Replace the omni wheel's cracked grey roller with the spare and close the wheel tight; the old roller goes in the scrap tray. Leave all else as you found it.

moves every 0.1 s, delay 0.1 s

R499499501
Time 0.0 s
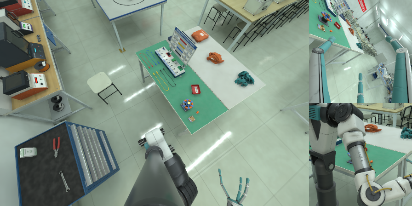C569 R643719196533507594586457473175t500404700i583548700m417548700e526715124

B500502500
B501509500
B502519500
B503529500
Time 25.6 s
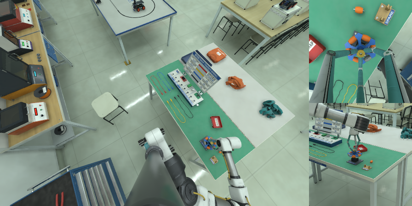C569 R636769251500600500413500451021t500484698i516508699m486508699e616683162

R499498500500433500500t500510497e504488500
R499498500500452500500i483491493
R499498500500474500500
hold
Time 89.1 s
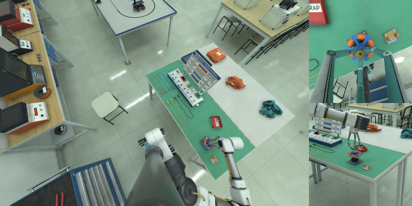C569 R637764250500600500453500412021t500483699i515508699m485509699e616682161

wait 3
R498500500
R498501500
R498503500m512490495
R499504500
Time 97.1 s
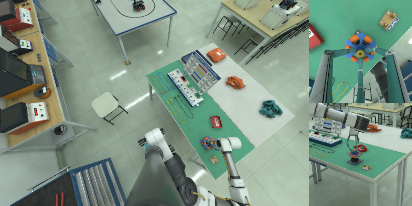C569 R637769250500600500418500442034t500476699i520512699m480512699e616683162

R499499501500464500500t500510500i491495500m509494500
Rt500502499i497498499m503498499
Rt500507497i490494496m511494496
Rt500514495i481489492m520489492
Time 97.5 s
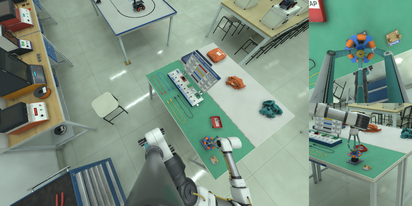C569 R637769250500600500457500410025t500481699i516510699m484509699e617681162

Rt500518494i477486490m524487490
R499498500500512500500
R499498500500534500500
R499498500500554499500m522489491
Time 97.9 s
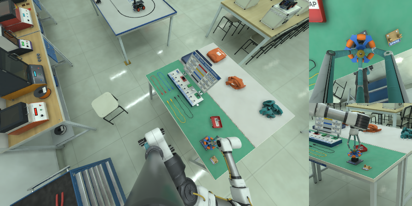C569 R636769250500600500455500411021t500484698i515509698m485508698e617681162

R499498500500566499500t500516495i477487491
R499498500500570499500
R499498500500571500500e496508498
R499498500500571500500
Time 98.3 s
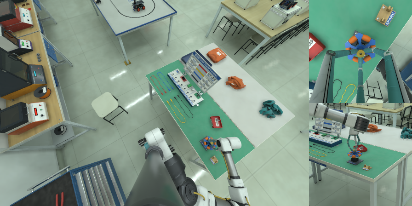C569 R637769250500600500406500467021t500484698i515508698m486508698e615684162

R498498500500571500500
R498498500500571500500
R498498500500571500500
R498498500500571500500
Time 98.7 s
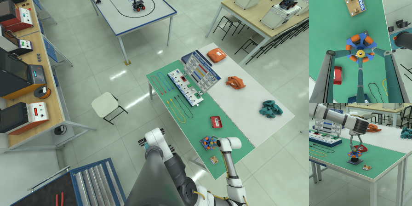C569 R637769250500600500411500545021t500484698i515508698m486508698e614687162

R498498500500571500500i476488491
R498498500499572500500e496509500
R497499501500572500500
R497498501500571500500
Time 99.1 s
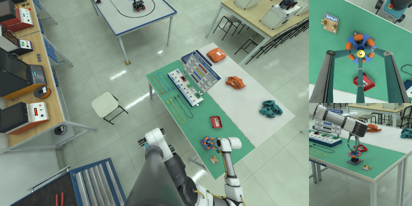C569 R637769250500600500472500596021t500484698i515509699m486508699e612692162

R497498501500571500500
R498498501500571500500
R498499501500571500500
R498498502500571500500
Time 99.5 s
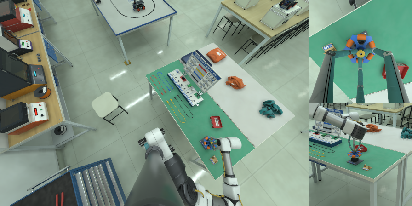C569 R637769250500600500550500586021t500484698i515509699m485508699e610696162

R498498502500571500500e493513502
R498498502500571500500
R498498502500571500500
R498498502500572500500
